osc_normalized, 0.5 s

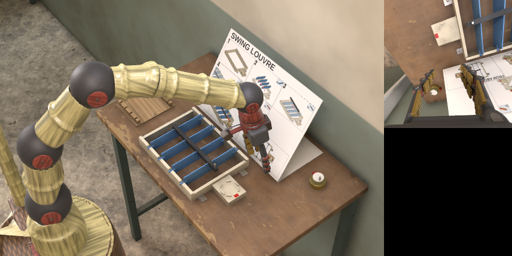R 637 -125 118, 17 -1 -98, 13 99 1, 71. Base. Camera -43 -1093 1551, 29 61 -74, 88 -47 -4

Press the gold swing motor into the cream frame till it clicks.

[0.252, -0.298, -0.001, -0.008, 0.090, 0.557, -0.08, 0.000, 0.000, 0.000]
